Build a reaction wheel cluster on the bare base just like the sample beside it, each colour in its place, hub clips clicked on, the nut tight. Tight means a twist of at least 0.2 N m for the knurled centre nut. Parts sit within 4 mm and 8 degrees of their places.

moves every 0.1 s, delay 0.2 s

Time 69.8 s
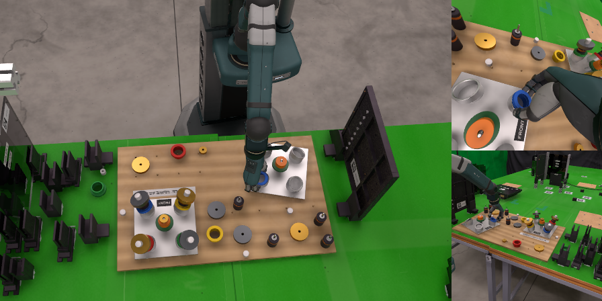C561 R547847415532591526459538417040t516517624i522573625m504572626e538744504

Rt500491500i500511500m500513500
Rt500490500i500512501m500513500
Rt500494500i499508501m500509500
Rt500499500i499503500m500503500
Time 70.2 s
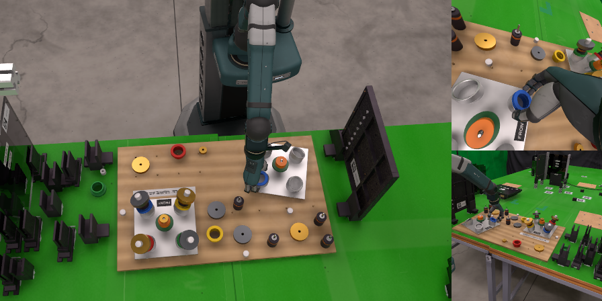C561 R547847415532591526459538417050t515513624i522577625m504578626e538744504

hold
hold
R498495499
R495485496
R485480497499500501500
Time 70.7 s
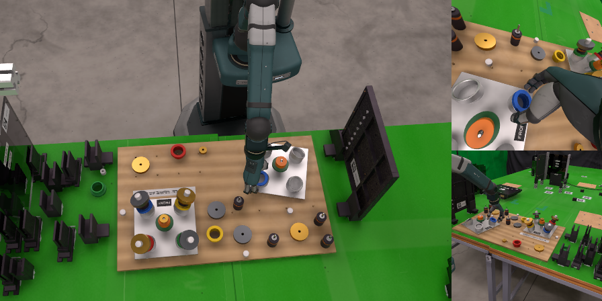C561 R547847415532591526459538417063t515507624i521585625m504586626e538744504

R472481503497498502500
R461486510495497504500
R456494517494496505500
R453499520493497506500
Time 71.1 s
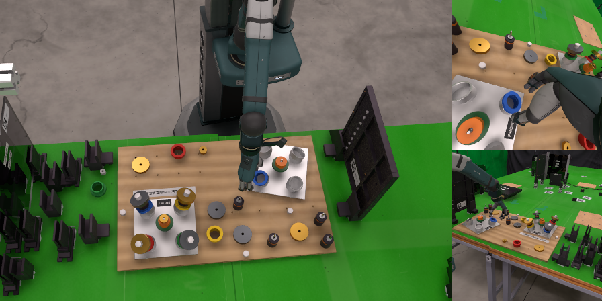C561 R540840415529592524459535416063t515508624i521586625m504586626e536742508

R451501520493498507500
R451501520494499507500
R451501521495500507500
R450501521494501508500
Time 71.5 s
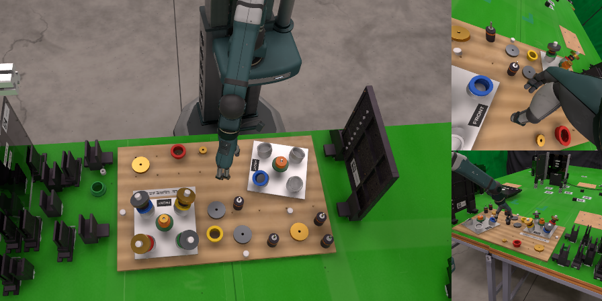C561 R521839423520597516460523411063t515508624i521586625m504586626e533739518

R450500521494503508500
R450501521494505507500
R450501521495506507500
R455505519495506507500
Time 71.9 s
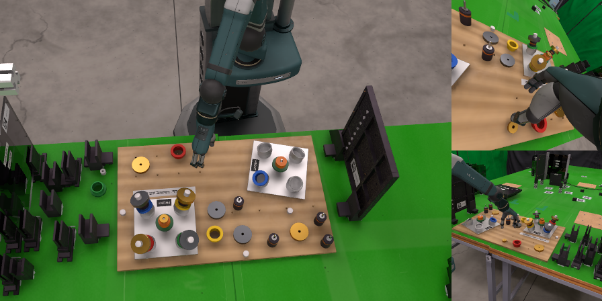C561 R501839432510599507457511411063t515508624i521586625m504586626e531737526

R465513515496505505500
R477518510498503504500
R488517505
R496512502
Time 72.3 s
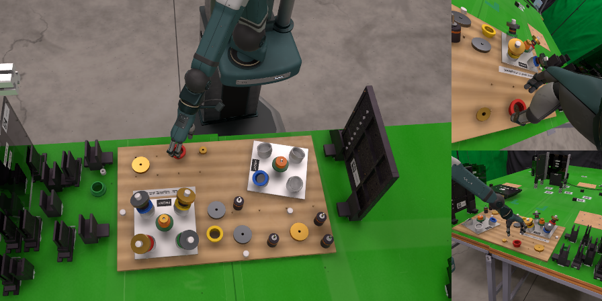C561 R483842440501600499449500414063t515508624i521586625m504586626e530737528

hold
R499501500
hold
hold
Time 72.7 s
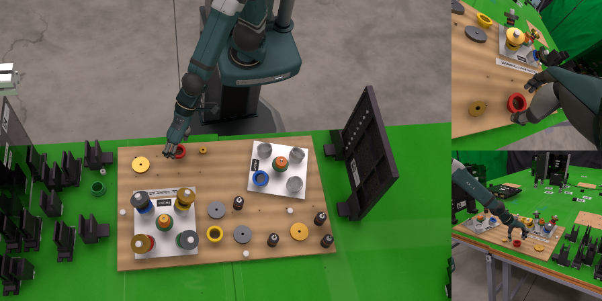C561 R481847441499600499448499415063t515508624i521586625m504586626e528737526

hold
R500507501
R500514501
R500515500
R501512500
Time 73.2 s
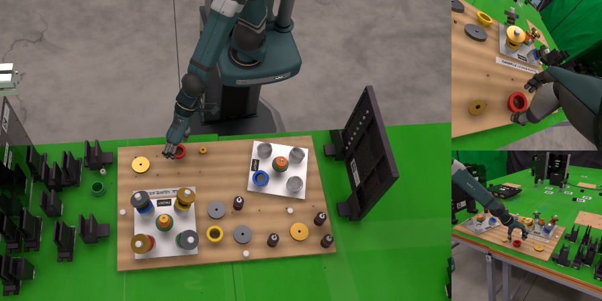C561 R480849442499600499448499415063t515508624i521586625m504586626e527738525

hold
R500502500
hold
hold
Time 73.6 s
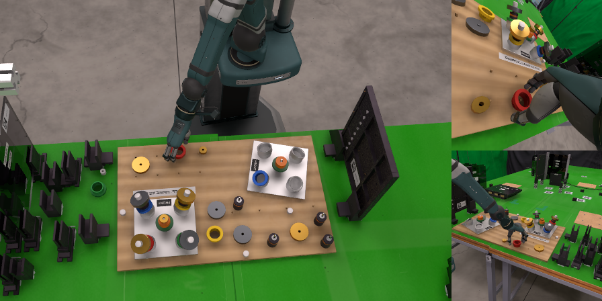C561 R481853441499600499448499415063t515508624i521586625m504586626e525738522

Rt500505500i500495500m500495500
hold
Rt500505500i500495500m500495500
Rt500504500i500495500m500495500
Rt500504500i500495500m500494500
Rt500504500i500495500m500494500
